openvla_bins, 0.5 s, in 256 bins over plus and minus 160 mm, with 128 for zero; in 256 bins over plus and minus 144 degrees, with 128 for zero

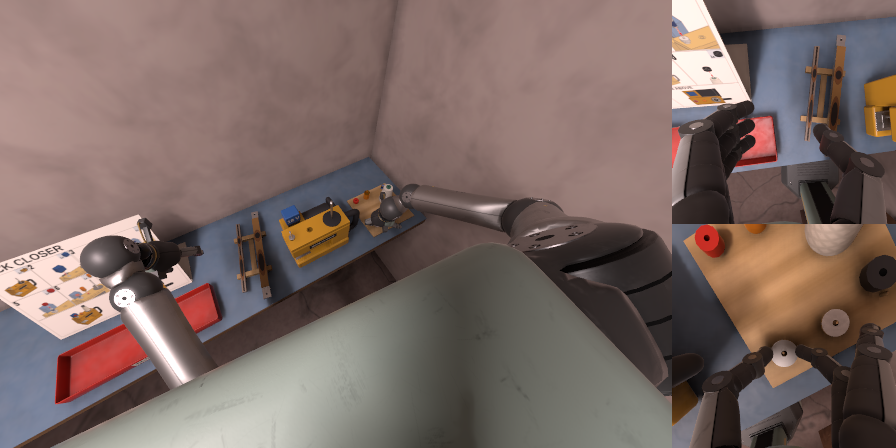R 176 -3 952, -2 21 98, 100 -7 3, 24, tips 0 -22 144, 23 89 140, 0 20 146, -23 93 137. L -435 95 634, -13 15 98, 94 -28 17, 68, tips 0 44 145, 23 -42 147, 0 -42 147, -23 -42 147. Base. Camera 843, 0 -52 -85

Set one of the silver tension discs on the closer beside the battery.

123 93 57 129 117 134 19 128 128 128 128 123 131 128 128 128 128 124 130 128 128 128 128 128 128 139 128 128 128 128 128 128 128 128 128 128 128 128 128 128 128
